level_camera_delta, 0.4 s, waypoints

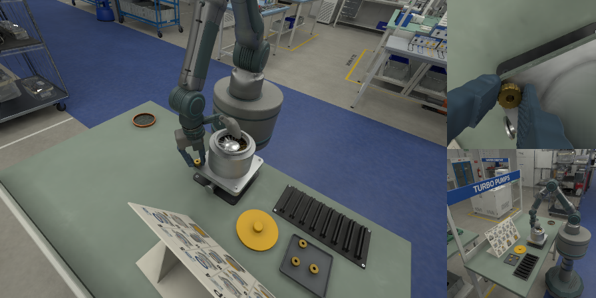R -30 551 507, 16 99 5, 95 -17 26, 24. Base. Camera 647, 7 69 72, 100 -10 0

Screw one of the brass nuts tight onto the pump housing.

R498500496500537500476 B500500500
